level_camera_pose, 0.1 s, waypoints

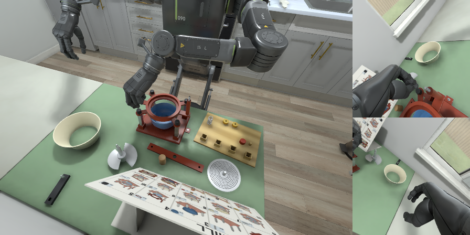R -387 331 612, 0 100 0, -33 0 -94, 34, tips 15 22 124, 24 71 125, 7 71 125, -10 40 66, -22 39 60. L -129 407 407, -5 100 -5, 76 7 65, 0, tips 17 -53 121, 26 -48 124, 7 -50 124, -10 -44 55, -22 -42 50. Base. Camera 562, 2 76 65, 100 -3 0
R403583403500600500467500406034t500500500i500500500m500500500r500500500l500500500 L468602352495600495576507565000t500500500i500500500m500500500r500500500l500500500 B500500500

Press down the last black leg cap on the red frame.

R403583403500600500467500405034l500501500 L470602351494600495575507565000t496502499i499499501m498501500r499499499l500500499
